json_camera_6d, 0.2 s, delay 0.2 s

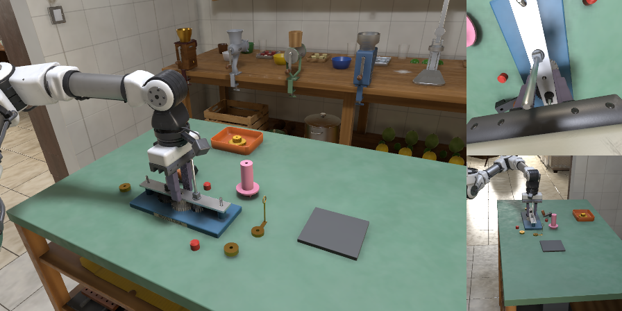R -111 75 732, 6 87 48, -51 44 -74, 30. Base. Camera 458, -6 -88 -47
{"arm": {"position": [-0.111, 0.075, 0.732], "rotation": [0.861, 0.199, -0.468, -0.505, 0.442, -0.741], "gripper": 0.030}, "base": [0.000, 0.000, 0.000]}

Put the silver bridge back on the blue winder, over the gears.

{"arm": {"position": [-0.111, 0.076, 0.733], "rotation": [0.861, 0.198, -0.468, -0.505, 0.441, -0.742], "gripper": 0.042}, "base": [0.000, 0.000, 0.000]}
